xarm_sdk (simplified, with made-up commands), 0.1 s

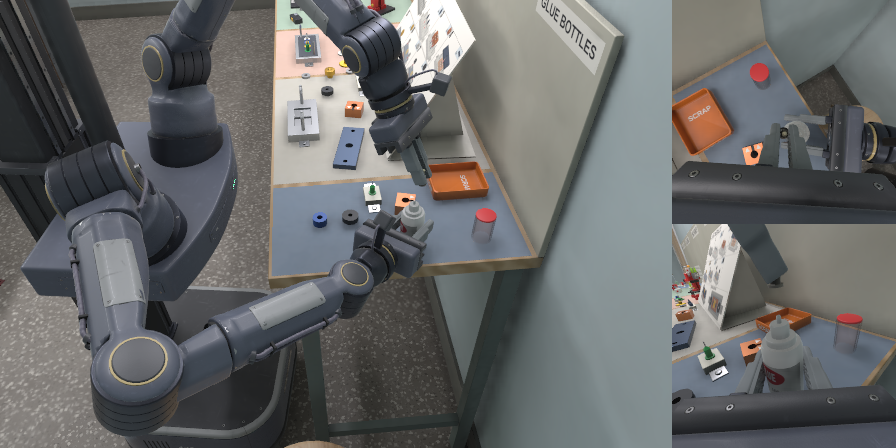R 553 -100 42, 49 85 -18, 87 -50 0, 40. L 557 -87 139, 40 -21 -89, -46 -89 0, 9. Base. Camera 486 -771 681, -8 72 -69, 100 8 -3
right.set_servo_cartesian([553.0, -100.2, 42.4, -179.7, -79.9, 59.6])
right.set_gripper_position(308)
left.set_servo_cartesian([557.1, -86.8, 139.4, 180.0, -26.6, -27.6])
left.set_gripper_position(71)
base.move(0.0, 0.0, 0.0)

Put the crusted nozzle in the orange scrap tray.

right.set_servo_cartesian([553.3, -100.3, 42.5, -179.6, -80.0, 59.5])
right.set_gripper_position(250)
left.set_servo_cartesian([576.8, -47.3, 131.5, 179.9, -27.0, -19.1])
left.set_gripper_position(50)
